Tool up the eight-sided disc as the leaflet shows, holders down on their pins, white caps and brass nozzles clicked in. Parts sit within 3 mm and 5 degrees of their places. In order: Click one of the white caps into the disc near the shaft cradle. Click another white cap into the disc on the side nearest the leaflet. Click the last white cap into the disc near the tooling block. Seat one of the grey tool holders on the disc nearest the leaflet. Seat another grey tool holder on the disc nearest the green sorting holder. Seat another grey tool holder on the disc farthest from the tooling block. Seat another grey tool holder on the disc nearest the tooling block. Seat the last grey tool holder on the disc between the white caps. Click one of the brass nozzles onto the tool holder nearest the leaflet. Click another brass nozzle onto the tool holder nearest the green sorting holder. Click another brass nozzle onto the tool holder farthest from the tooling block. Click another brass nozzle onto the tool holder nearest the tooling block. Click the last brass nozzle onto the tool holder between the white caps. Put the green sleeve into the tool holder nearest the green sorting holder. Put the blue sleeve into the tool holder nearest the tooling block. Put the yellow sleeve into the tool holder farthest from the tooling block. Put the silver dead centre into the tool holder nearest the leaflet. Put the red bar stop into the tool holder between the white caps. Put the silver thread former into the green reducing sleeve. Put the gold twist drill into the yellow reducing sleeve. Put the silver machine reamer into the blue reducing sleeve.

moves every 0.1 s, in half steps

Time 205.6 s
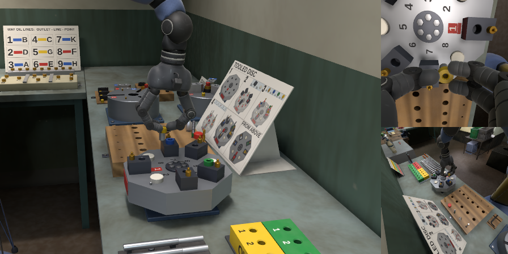C519 R487592511488599499403488479012t500482658i515514660m485517661e400473468

R538490406
R538494406497504500500
R538498406497504500500
R537504411
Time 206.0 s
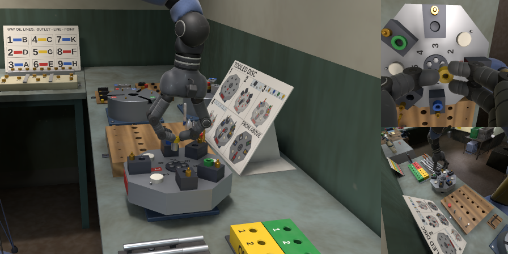C519 R496591490488599499402488482012t500482658i515514660m485517661e401474469

R534510419499502499500
R523516443
R511520468
R502514487
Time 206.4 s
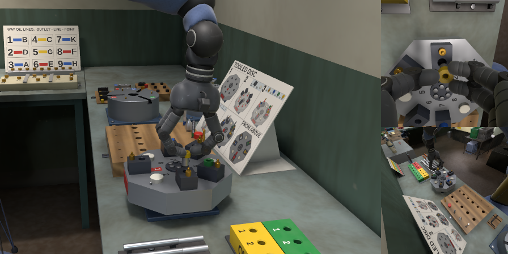C519 R502595477488599499402488483012t500482658i515514660m485517661e404476469

Rt500507496i500495497m500492495
R497496503499502499500
Ri500495498
hold
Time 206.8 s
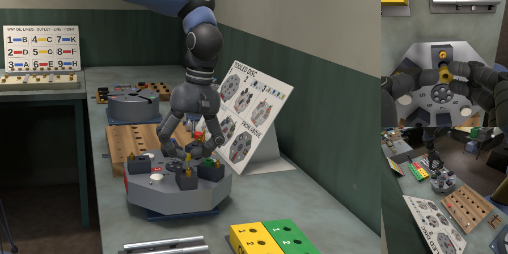C519 R502595477489599498402489484012t500481658i515514660m485517661e404477468

R497498500
R497500500501500499500
R499504501506500497500
R499506501
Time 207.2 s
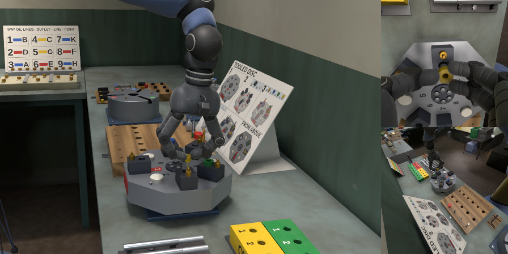C519 R502596477489599500402490483012t500481658i515514660m485517661e404478467

R497506500
R497506500
R497506500
R497510503
